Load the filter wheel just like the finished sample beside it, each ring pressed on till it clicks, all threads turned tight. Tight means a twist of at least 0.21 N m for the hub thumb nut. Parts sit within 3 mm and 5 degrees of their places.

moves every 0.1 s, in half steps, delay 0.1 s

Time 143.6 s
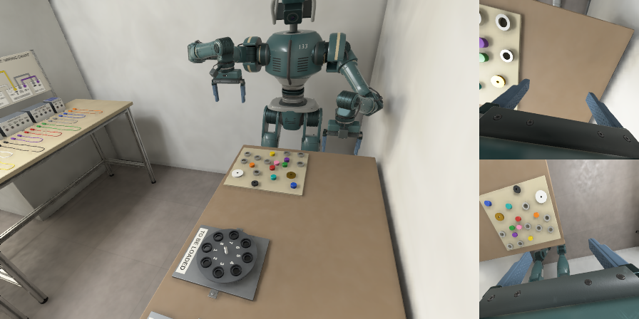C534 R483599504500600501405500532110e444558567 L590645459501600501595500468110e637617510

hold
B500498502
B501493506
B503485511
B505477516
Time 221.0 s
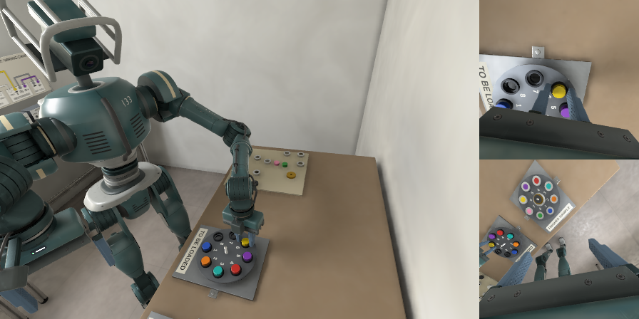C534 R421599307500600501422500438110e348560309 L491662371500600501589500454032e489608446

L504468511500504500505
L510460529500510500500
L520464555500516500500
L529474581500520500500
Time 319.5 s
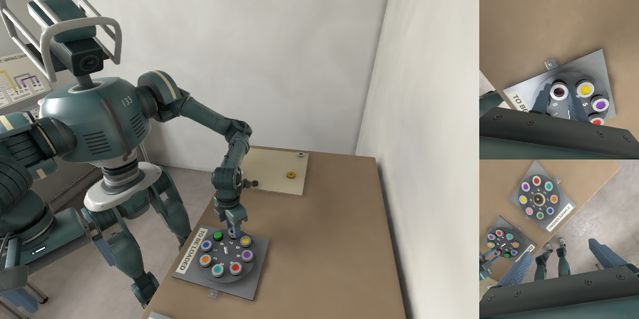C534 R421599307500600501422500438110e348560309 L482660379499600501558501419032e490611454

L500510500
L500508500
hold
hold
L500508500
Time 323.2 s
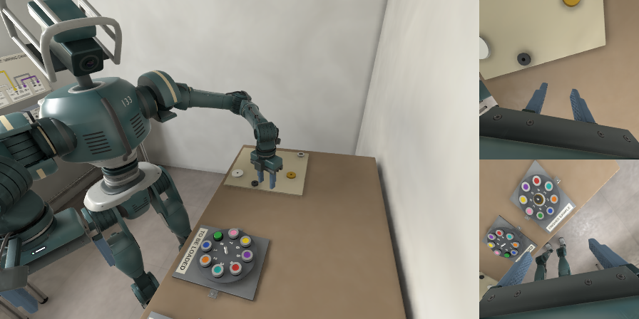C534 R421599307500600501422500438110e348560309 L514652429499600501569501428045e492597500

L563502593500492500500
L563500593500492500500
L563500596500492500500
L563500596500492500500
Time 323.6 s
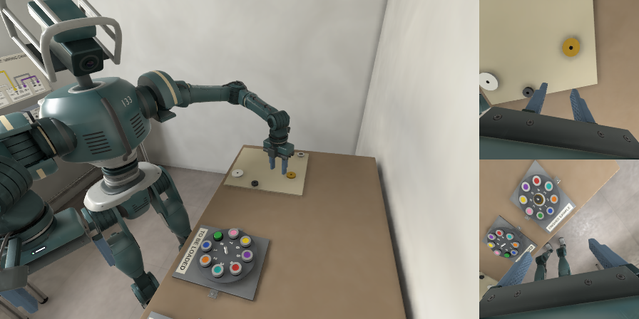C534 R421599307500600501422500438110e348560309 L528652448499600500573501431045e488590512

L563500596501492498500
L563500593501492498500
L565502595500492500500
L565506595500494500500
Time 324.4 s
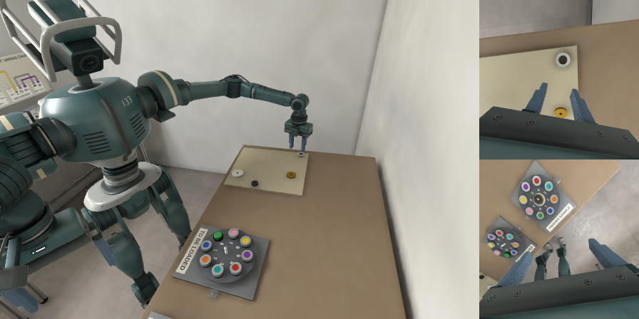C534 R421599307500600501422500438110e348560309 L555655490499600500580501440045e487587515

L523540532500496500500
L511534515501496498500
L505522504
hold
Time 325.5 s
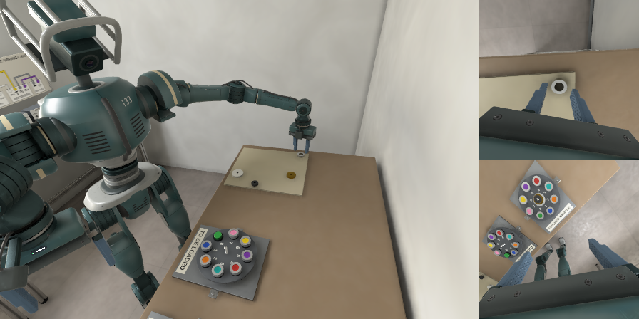C534 R421599307500600501422500438110e348560309 L559663496499600501582501443045e488591512

L500520500
L500526500
L500522500
L502516501
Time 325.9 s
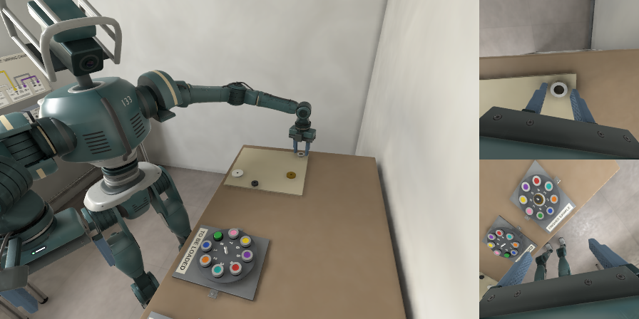C534 R421599307500600501422500438110e348560309 L559667496499600500582501443045e489592510

L500510500
L500506500
hold
hold
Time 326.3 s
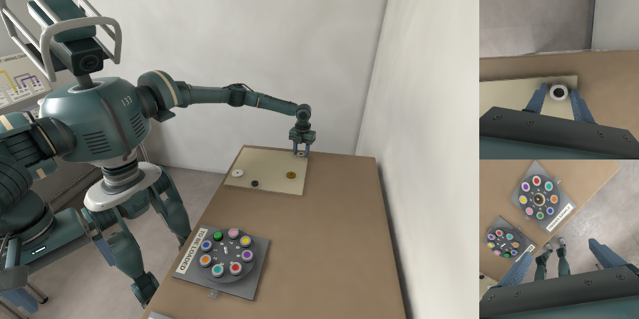C534 R421599307500600501422500438110e348560309 L559669496499600500582501443045e489594510

hold
hold
L500500500500500500477
hold
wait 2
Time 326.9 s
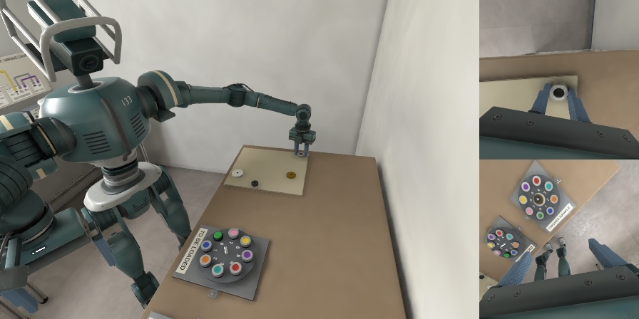C534 R421599307500600501422500438110e348560309 L559669496499600501582501443032e489594509

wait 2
L500492500
L500480500
L497462497
L492448491
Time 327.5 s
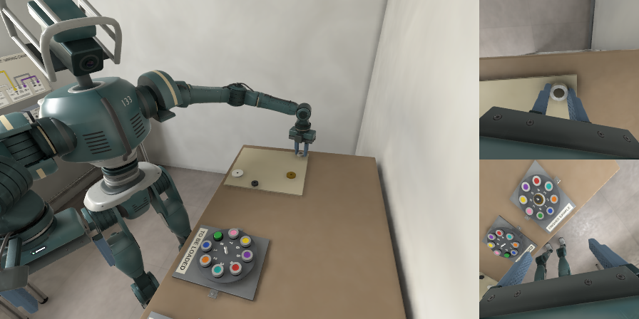C534 R421599307500600501422500438110e348560309 L559667496499600501582501443032e489593510

L481440476
L463442451
L446454430
L435470418
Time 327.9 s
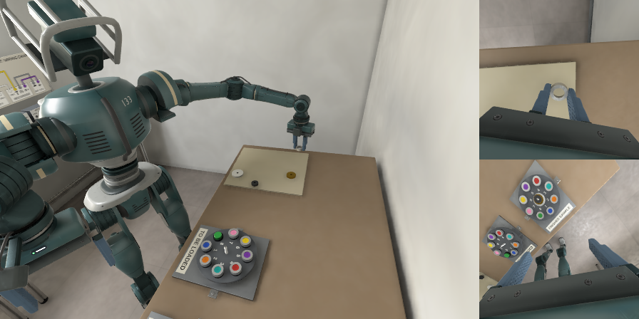C534 R421599307500600501422500438110e348560309 L555656490500600501582500443032e486587516

L432484413
L429492410
L429498410
L430500409
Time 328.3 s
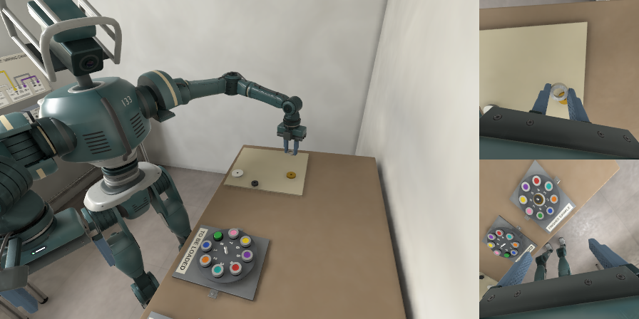C534 R421599307500600501422500438110e348560309 L542651473500600501582500443032e484584519

L430500409
L430500409e515516476
L430500409
L430500409
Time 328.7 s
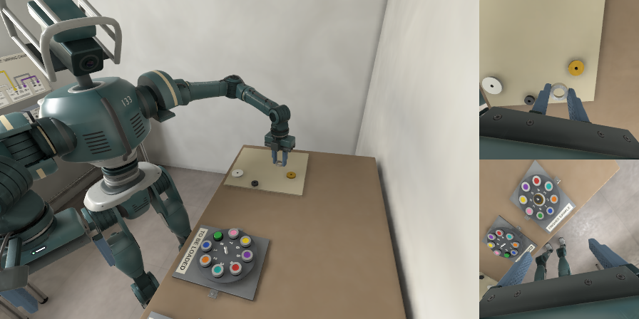C534 R421599307500600500422500438110e348560309 L527651454500600501582500443032e486587516

L430502409
L431500410
L431500410
L430500412
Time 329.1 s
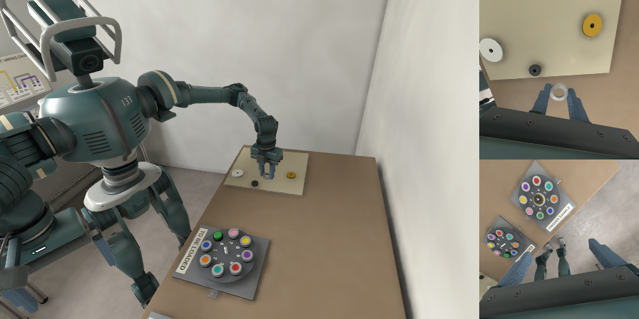C534 R421599307500600500422500438110e348560309 L513651435500600500582500443032e490594506

L430500409
L430500409
L431500410
L430500412
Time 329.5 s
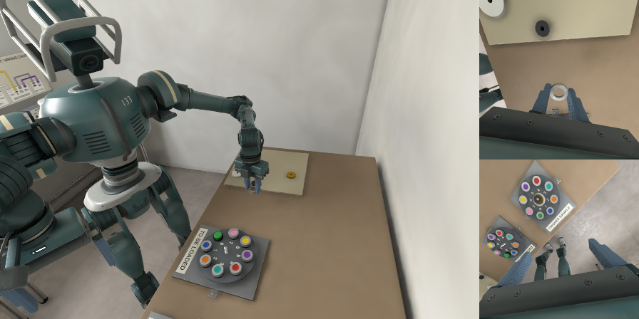C534 R421599307500600500422500438110e348560309 L498651416500600500582501443032e494602490

L430500412
L431502410
L435504413
L436508417
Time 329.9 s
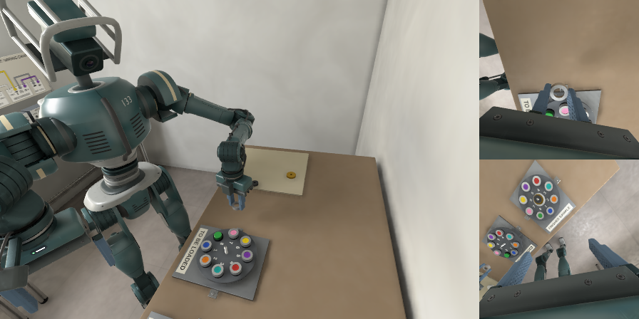C534 R421599307500600500422500438110e348560309 L484652397500600501582501443032e493609470

L443512427
L453518441
L467520458
L481522476
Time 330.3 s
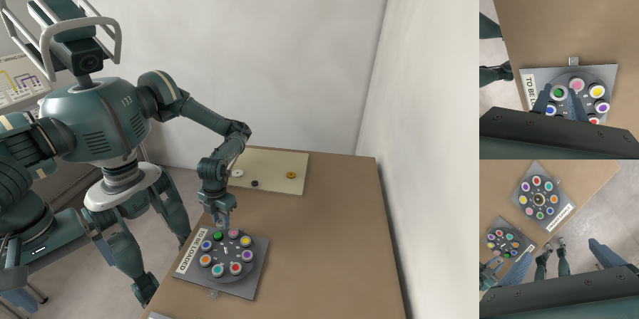C534 R421599307500600500422500438110e348560309 L472654382500600501582501443032e489612453

L493518489
hold
L500502500
hold
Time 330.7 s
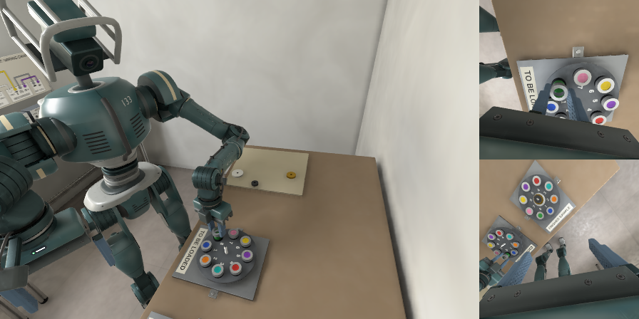C534 R421599307500600501422500438110e348560309 L469658379500600500582500443032e487614450

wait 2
L500504500
L499508502
L499512502
L500512500
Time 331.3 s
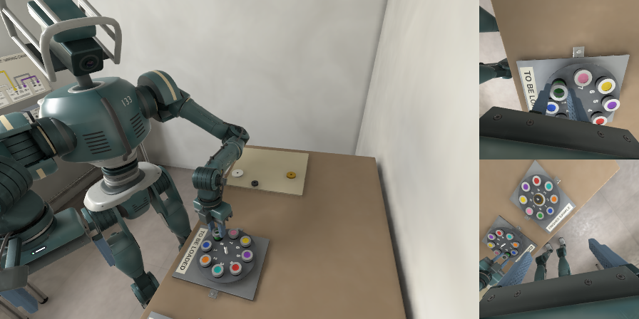C534 R421599307500600501422500438110e348560309 L469658379500600500582500443032e487614451

L500512500
L500512500
L500510500
L500508500
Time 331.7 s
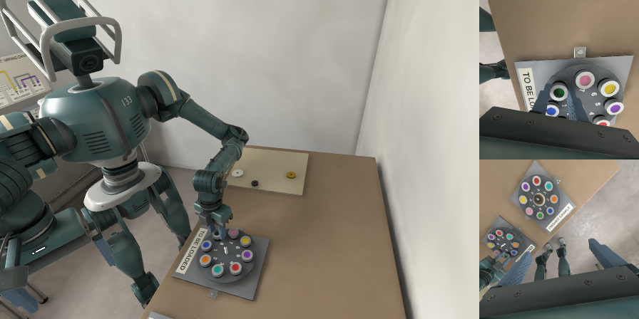C534 R421599307500600501422500438110e348560309 L469661379500600500582500443032e486615451

L500506500
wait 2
L500508500
L500512500
L500518500
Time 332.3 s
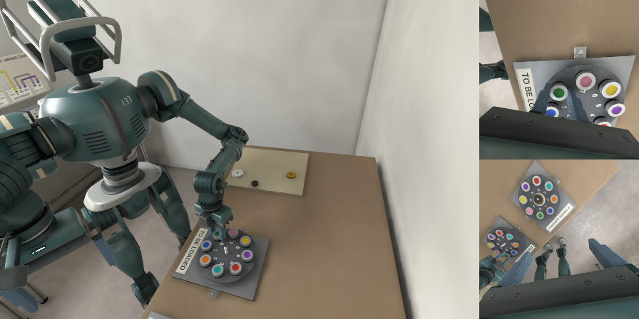C534 R421599308500600500422500438110e348560309 L469662379500600500582500443032e486615451

L500520500
L500522500
L500518500
L500512500
L500504500
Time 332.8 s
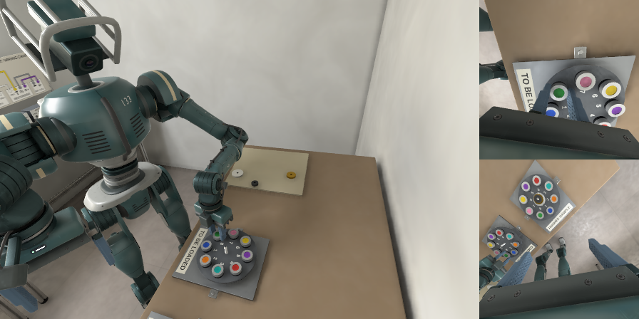C534 R421599308500600500422500438110e348560309 L469662379500600500582500443032e486616451

L500498500
L500496500
L500494500
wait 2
L500494500502500501510
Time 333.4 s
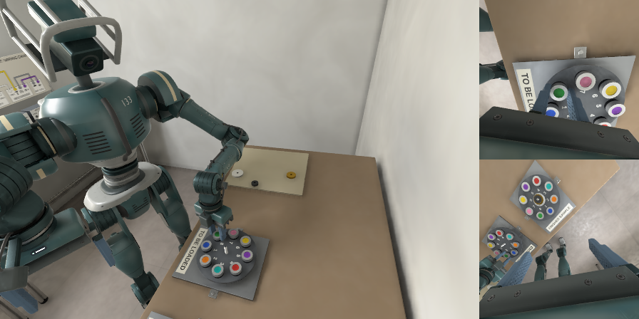C534 R421599307500600501422500438110e348560309 L469662379500600500582500443032e486616451

L500494500502500501508
hold
L499502502500500500500
L499494502e506492499
